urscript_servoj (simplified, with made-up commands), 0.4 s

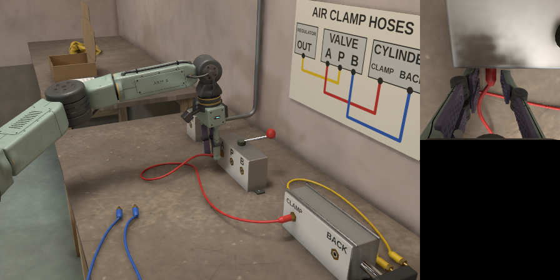R joints -55 99 86 63 -95 -93 -9, 838 247 63, 8 0 -100, 0 -100 0, 29. Torso joints 561. Base. Camera 371 -741 579, 38 83 -40, 91 -42 0
servoj([-0.9523, 1.7241, 1.4987, 1.0984, -1.6632, -1.6226, -0.1563])
rq_move(194)
set_torso([0.561])
set_base([0.000, 0.000, 0.0000])

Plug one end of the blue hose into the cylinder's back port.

servoj([-1.0740, 1.7714, 1.4356, 1.3306, -1.6533, -1.6125, -0.3842])
